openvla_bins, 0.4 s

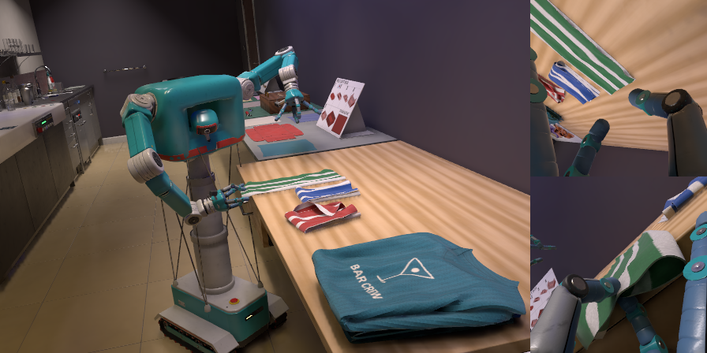R -77 56 1788, 92 -38 6, 35 88 32, 0, tips 0 -7 120, 84 0 118, 0 6 120, -76 0 122. L 139 -245 2007, 18 94 -30, -9 31 95, 30, tips 0 22 123, 92 0 112, 0 -22 123, -96 0 109. Base. Camera 1357, -11 -95 -29

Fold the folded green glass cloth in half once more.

129 127 129 128 128 128 0 128 128 128 128 128 128 128 128 128 129 128 128 128 128 128 128 128 128 60 128 128 128 128 128 128 128 128 128 128 128 128 128 128 128
